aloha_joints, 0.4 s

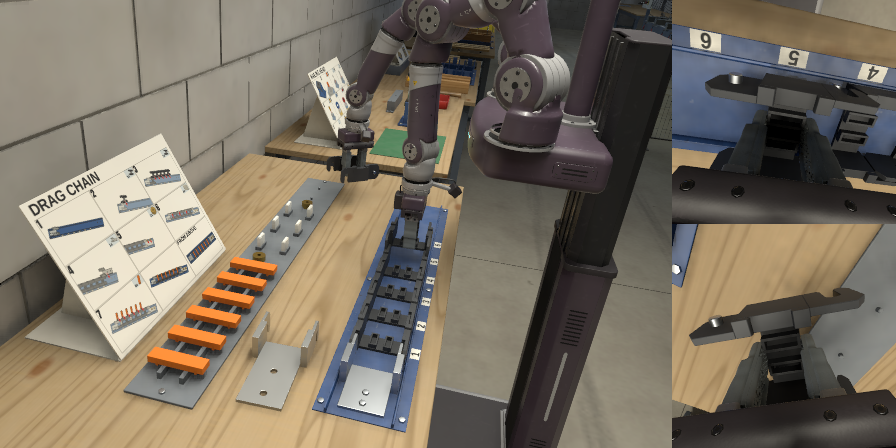R joints 8 40 56 60 0 24 43, 459 -243 83, 0 0 -100, 77 64 0, 35. L joints -33 24 76 85 -1 -3 34, 244 68 51, -3 2 -100, 0 100 2, 35. Torso joints 863. Base. Camera 160 1268 656, 20 -88 -44, -97 -25 7
[-0.580, 0.424, 1.329, 1.477, -0.022, -0.057, 0.600, 0.38, 0.132, 0.692, 0.971, 1.049, -0.007, 0.424, 0.753, 0.38, 0.863, 0.000, 0.000, 0.000]

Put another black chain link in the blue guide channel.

[-0.580, 0.526, 1.370, 1.376, 0.015, -0.129, 0.563, 0.00, 0.132, 0.691, 0.971, 1.050, -0.008, 0.424, 0.754, 0.27, 0.863, 0.000, 0.000, 0.000]
